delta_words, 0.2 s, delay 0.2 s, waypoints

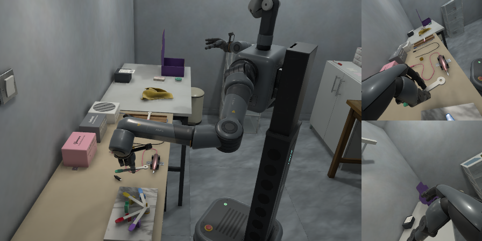R 187 433 1853, -96 25 13, 11 -10 99, 96, tips 17 -13 122, 29 106 123, 6 107 125, -18 107 121. L -160 721 952, 12 99 5, 29 1 -96, 0, tips 25 -36 124, 25 -60 124, 6 -36 73, -12 -33 68. Camera 818, 2 46 89, 100 -5 0

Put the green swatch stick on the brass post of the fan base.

R right 0 tipaway 0 L right 10 near 110 tipnear 1 cw 13 tipright 1t501492498i500507498m500500501r500500501
